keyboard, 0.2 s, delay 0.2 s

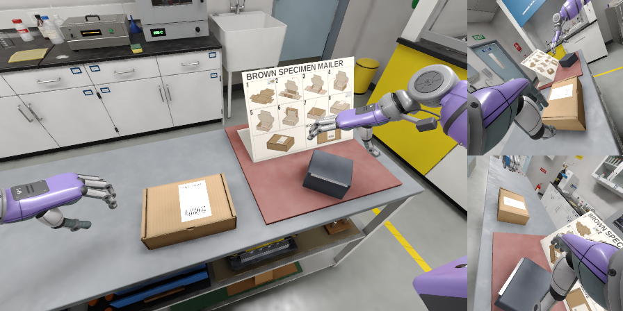R 289 392 408, 0 100 0, -90 0 43, 96, tips 14 -36 107, 21 129 107, 4 126 110, -13 125 108. L -275 381 208, 19 97 18, -69 26 -68, 42, tips 15 -19 125, 21 -75 126, 4 -75 126, -12 -76 122. Base. Head -17 46. Camera 560, 0 72 70, 100 0 0

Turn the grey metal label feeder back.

R> f28 L> x1
